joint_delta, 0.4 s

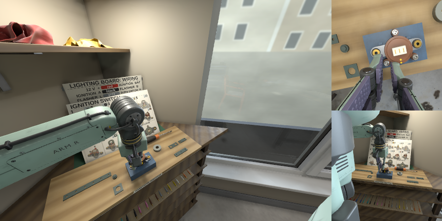R joints -60 112 60 133 -116 -92 -73, 546 -84 103, 18 -2 -98, -12 -99 0, 12. Torso joints 585. Base. Camera 236 -45 483, 77 -43 -47, -48 -87 0

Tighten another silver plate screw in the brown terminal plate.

R501456488500510480623496 B500500500
